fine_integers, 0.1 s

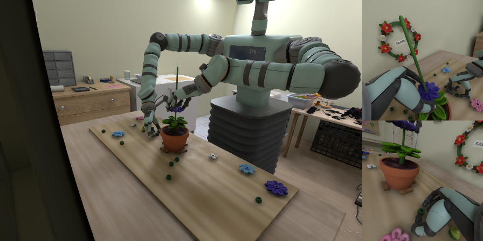R 510 -86 830, -27 42 -87, 84 54 0, 15, tips 14 20 90, 14 58 92, 5 37 63. L 506 34 989, -7 -50 -86, -99 14 0, 31, tips 13 -10 104, 13 -70 105, 5 -37 57. Camera 901 557 1207, -58 -72 -37, -79 61 5
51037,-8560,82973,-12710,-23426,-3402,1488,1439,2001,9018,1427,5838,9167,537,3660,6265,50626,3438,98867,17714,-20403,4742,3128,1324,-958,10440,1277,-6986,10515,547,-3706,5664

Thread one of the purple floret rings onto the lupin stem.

51043,-8568,82943,-12709,-23421,-3403,1536,1447,1991,9019,1400,5795,9141,538,3660,6305,50555,3408,97113,17739,-20406,4748,1607,1324,-1858,10440,1277,-6186,10515,546,-3708,5475
